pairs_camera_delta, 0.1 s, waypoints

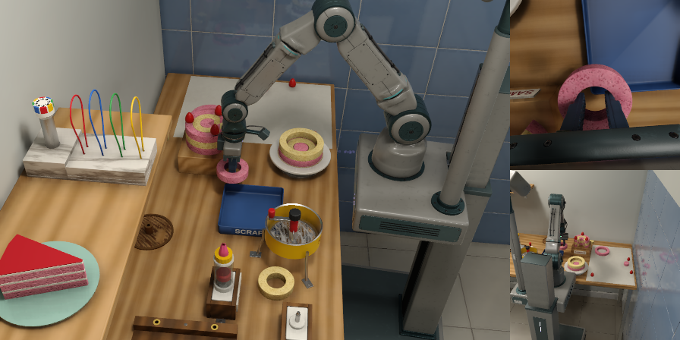R -65 -5 1745, -4 75 66, -7 66 -75, 26. Base. Camera 2095, 3 -75 -66

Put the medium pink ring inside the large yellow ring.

position x=+92 y=-48 z=+12 rotation rx=-0.1 ry=+0.8 rz=+0.0 grip=+1 | base forward=+0 left=+0 turn_left=+0.0
